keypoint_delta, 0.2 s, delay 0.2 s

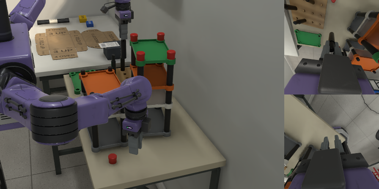R -14 670 855, 0 100 0, -36 0 -93, 22. L -80 507 1462, 1 100 0, 32 0 -95, 17. Base. Camera 821, 1 49 87, 100 -1 0

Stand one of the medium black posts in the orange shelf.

R500500500 L479454398491499513505499482 B500500500
